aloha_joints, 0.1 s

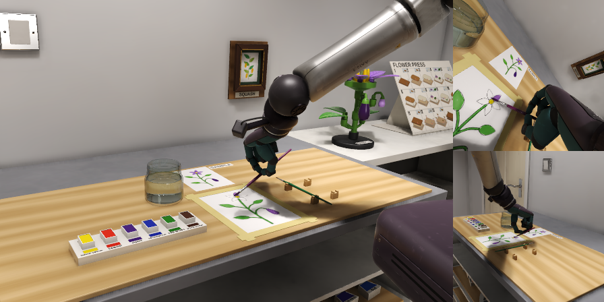R joints 14 54 58 110 69 -54 -98, 535 204 47, 11 -25 -96, 94 33 2, 0, tips 17 37 106, 19 53 109, 7 44 65, -10 42 58, -21 40 53. Torso joints 696. Base. Camera -306 469 359, 94 -20 -28, -19 -98 4
[0.241, 0.942, 1.020, 1.914, 1.211, -0.943, -1.707, 0.00, 0.017, 0.037, 0.106, 0.019, 0.053, 0.109, 0.007, 0.044, 0.065, -0.010, 0.042, 0.058, -0.021, 0.040, 0.053, 0.696, 0.000, 0.000, 0.000]

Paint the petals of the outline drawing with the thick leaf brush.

[0.217, 0.952, 1.017, 1.887, 1.220, -0.950, -1.716, 0.01, 0.018, 0.040, 0.105, 0.020, 0.049, 0.106, 0.006, 0.044, 0.065, -0.011, 0.043, 0.057, -0.020, 0.040, 0.054, 0.696, 0.000, 0.000, 0.000]
